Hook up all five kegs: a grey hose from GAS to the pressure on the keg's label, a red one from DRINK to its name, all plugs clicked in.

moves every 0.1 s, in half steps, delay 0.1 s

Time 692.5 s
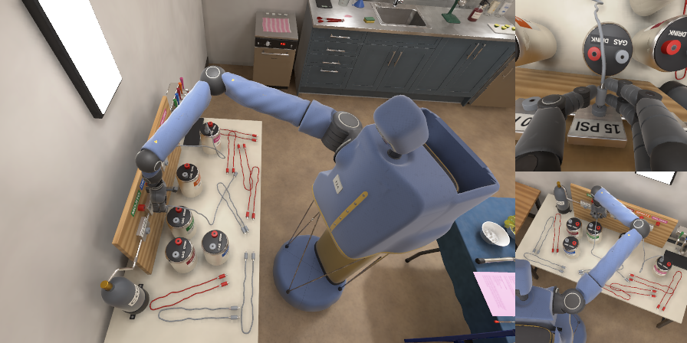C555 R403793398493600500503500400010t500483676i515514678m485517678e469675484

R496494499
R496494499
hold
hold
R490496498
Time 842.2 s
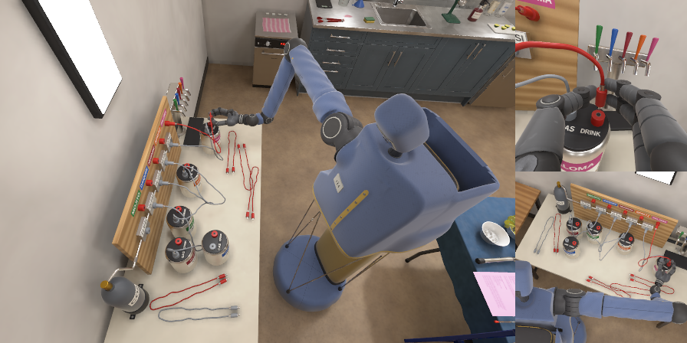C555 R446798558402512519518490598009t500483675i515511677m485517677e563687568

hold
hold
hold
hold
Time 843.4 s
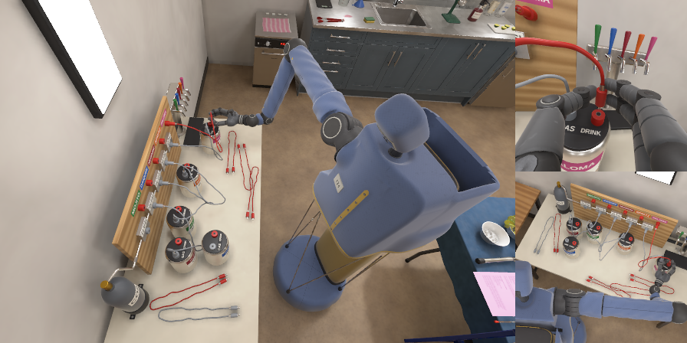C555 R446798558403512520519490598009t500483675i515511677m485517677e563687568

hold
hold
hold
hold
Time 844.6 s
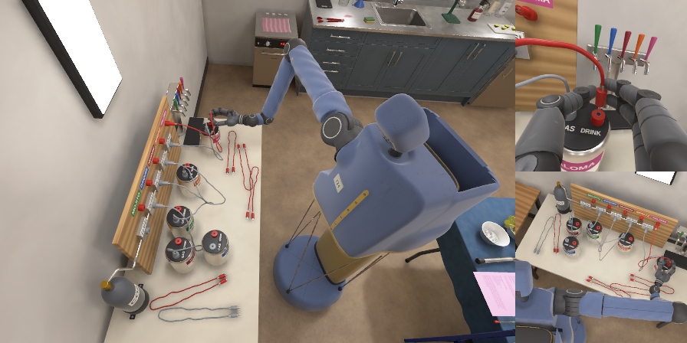C555 R446799558403512520519490598009t500483675i515511677m485517677e563687568

R503500500497500497500
R503500500497500497500
R501500501497500497500
R500500500497500494500e513502502
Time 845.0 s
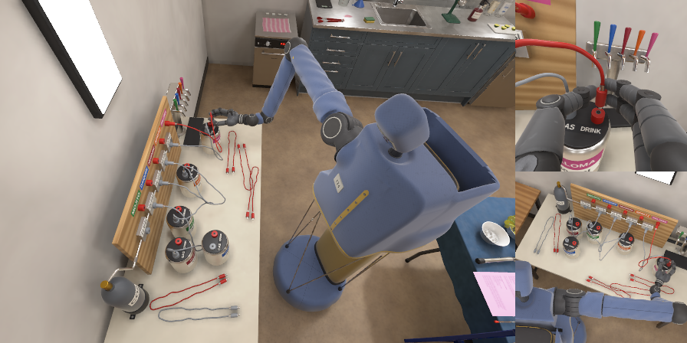C555 R446799558403514520518492598009t500483675i515511677m485517677e563686568

R501500499e520500506
R503500500496500496500e525506506
R506504500496500496500e521508505
R503506500e511512503
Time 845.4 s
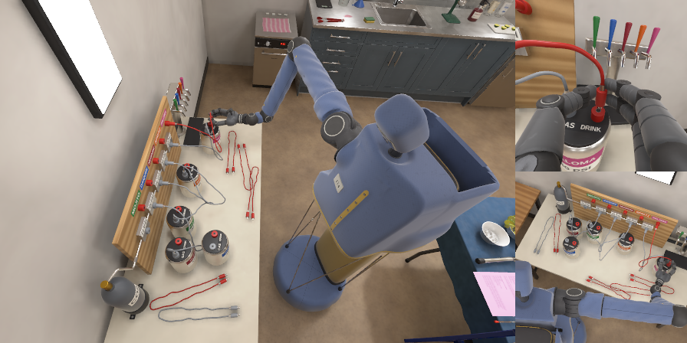C555 R446800559403518519518493598009t500483675i515511677m485517677e567685569

R499512499e497518500
R496510499e494518500
R496508499e494516500
R497504500e497516500
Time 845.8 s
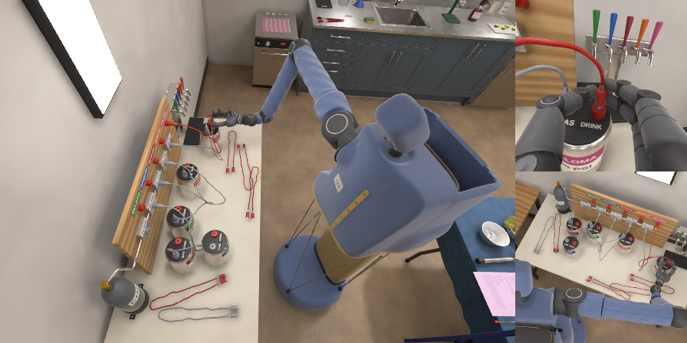C555 R445803559404519519518494598009t500483675i515511677m485517677e569688569

R497504500e497516500
R499504499e494514500
R501504499e493512498
R504504499e493510498
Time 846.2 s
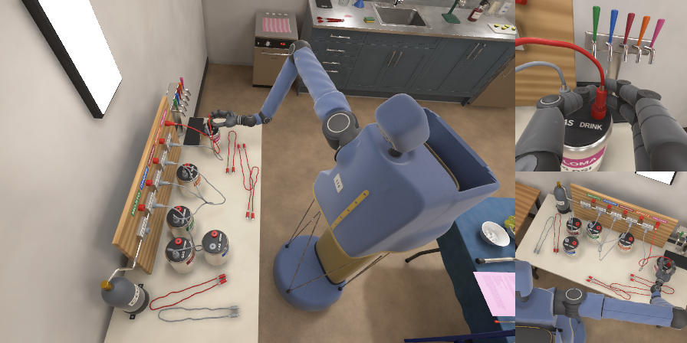C555 R444805559404518519518494598009t500483675i515512677m485517677e569690569

R504506499e490510498
hold
hold
R500504500
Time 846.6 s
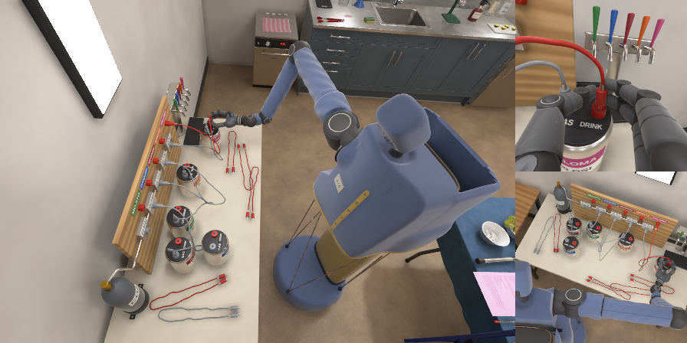C555 R444805559403518519518494598009t500483675i515512677m485517677e569691569

R497504500
R496504499e496512499
Re500512500
R501506499
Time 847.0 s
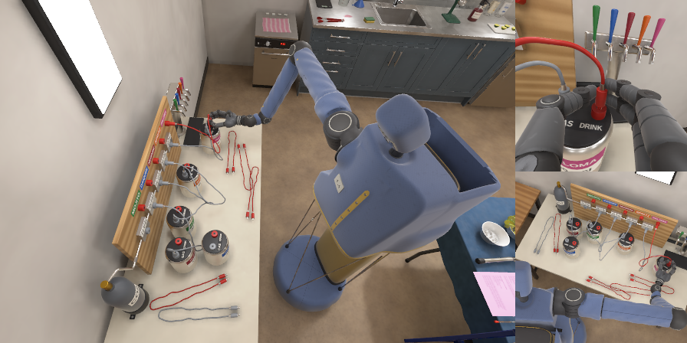C555 R443805559404518519518494598009t500483675i515512677m485517677e570691569

hold
R504506499
R506506497
hold
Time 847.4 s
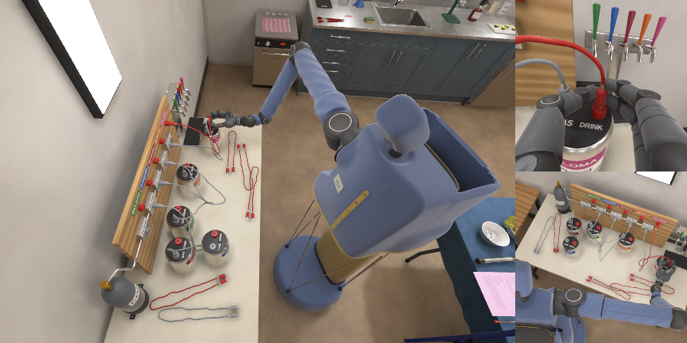C555 R443806559404518519518494598009t500483675i515511677m485517678e570692569

R504500499
hold
hold
hold
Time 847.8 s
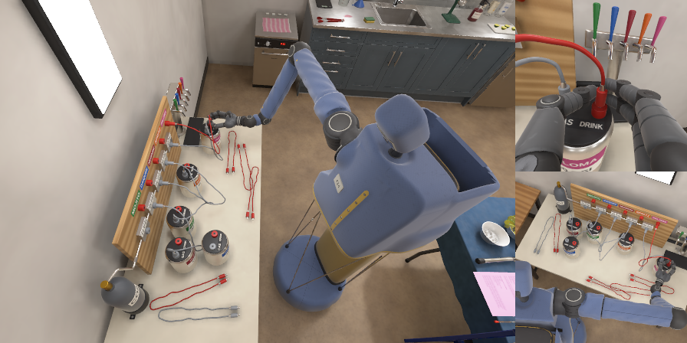C555 R443806559404518519518494598008t500483675i515511677m485517678e569692569

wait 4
R504502499
R504508499
R504516499e487518496
R504524499
R504526499
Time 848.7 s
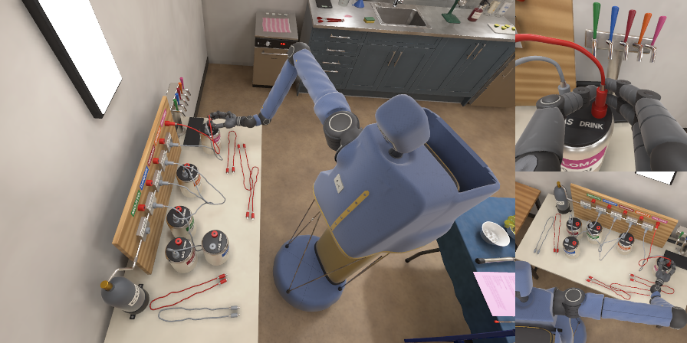C555 R443807559403518519518494598008t500483675i515511677m485517678e568693569

R503522500
hold
hold
hold
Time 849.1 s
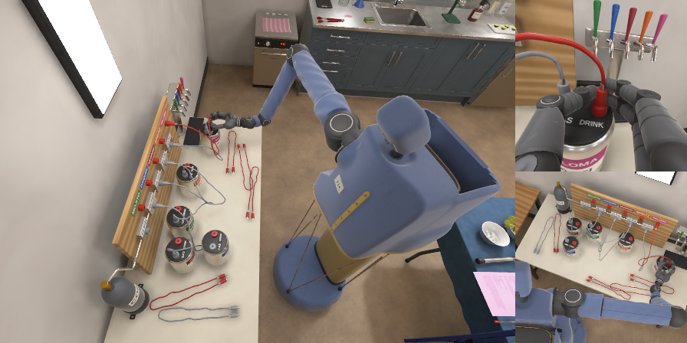C555 R443808559403517519518494598009t500483675i515512677m485517677e567694569

hold
hold
R506524500t500528486i500478490m500476490
R506526500t500529485i500477489m500475489
R507528502t500529484
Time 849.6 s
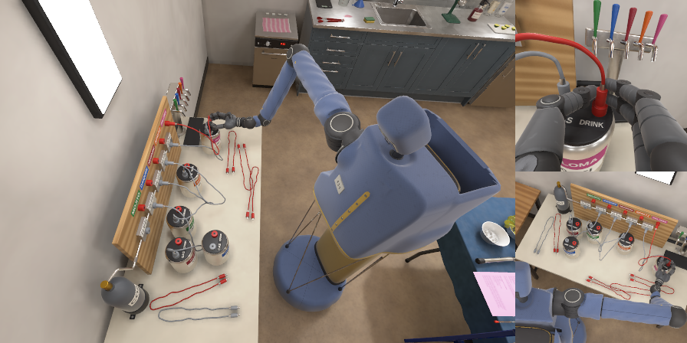C555 R443808559403517519518494598008t500484675i515512677m485517677e566695569

R507528502499500496500
Re506520500
Re503520500
hold
